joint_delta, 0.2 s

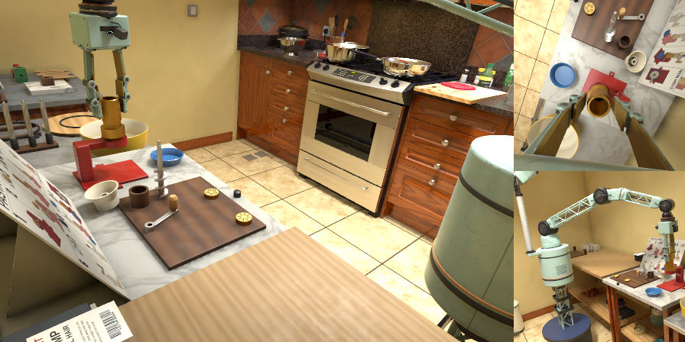R joints 153 68 42 0 70 -167, -929 -491 1000, 0 0 -100, 24 -97 0, 66. Torso joints 221. Base. Camera 64 -814 1299, -66 61 -44, 65 76 7

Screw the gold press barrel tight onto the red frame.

R500502497500503499473 B500500500
